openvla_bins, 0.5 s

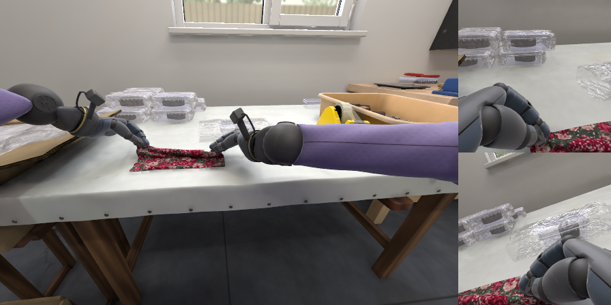R -34 -9 439, -83 35 44, 27 -44 86, 0, tips 18 41 105, 26 41 107, 7 41 107. L -241 -24 462, 61 64 46, 21 43 -88, 0, tips 17 -39 106, 26 -42 107, 7 -42 107. Head -6 27. Camera 989, 0 -89 -47

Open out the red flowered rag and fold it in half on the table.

124 130 128 128 128 128 113 124 81 144 128 169 141 128 161 135 128 128 128 128 128 128 0 128 128 128 128 128 128 128 128 128 128 128
